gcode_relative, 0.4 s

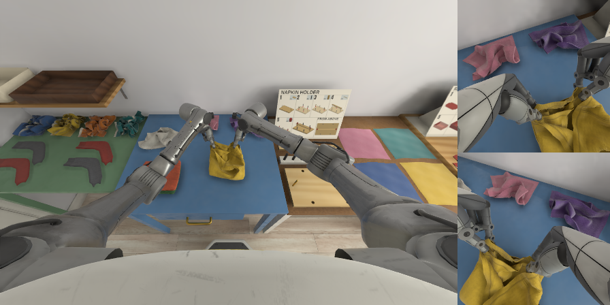R 655 -33 867, -51 34 -79, 84 1 -54, 0, tips 17 42 136, 18 57 136, 7 49 68, -11 47 60. L 655 86 868, -50 -34 -79, -84 0 54, 0, tips 17 -41 136, 20 -58 137, 7 -48 68, -11 -47 60. Base. Head 0 54. Camera 130 0 1528, 58 0 -81, 0 -100 0

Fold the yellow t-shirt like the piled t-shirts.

T1 G91 G1 X19.6 Y0.3 Z-32.0 A-0.4 B5.0 C-0.2 S0.3
T2 G91 G1 X19.3 Y0.3 Z-32.1 A0.2 B5.1 C0.2 S0.3
